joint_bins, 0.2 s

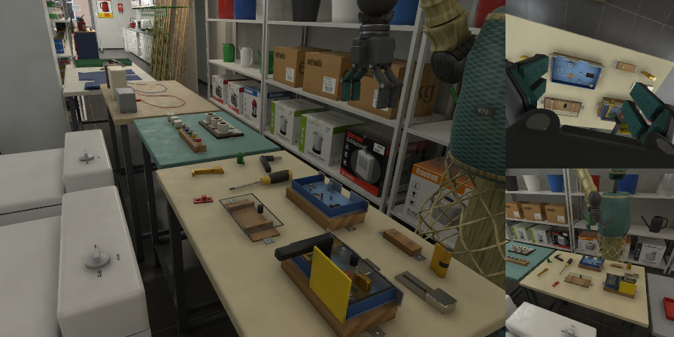R joints 151 10 33 111 -26 -49 44, 639 -1 272, 0 8 -100, 1 100 8, 112. Torso joints 638. Camera 1216 625 452, -38 -83 -40, -91 41 2

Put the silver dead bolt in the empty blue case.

122 128 131 127 141 142 122 255 127
